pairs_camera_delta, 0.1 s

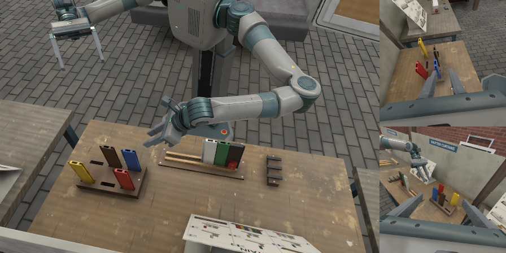R -395 -236 883, 34 93 -13, -91 30 -30, 128. L -146 44 860, -68 33 65, 19 -78 59, 38. Base. Camera 955, 1 -61 -79

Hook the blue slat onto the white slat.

R: position x=+0 y=+0 z=+0 rotation rx=-0.1 ry=+0.0 rz=-0.1 | L: position x=-59 y=+8 z=-7 rotation rx=-0.5 ry=+0.0 rz=-0.7 | base forward=+0 left=+0 turn_left=+0.0
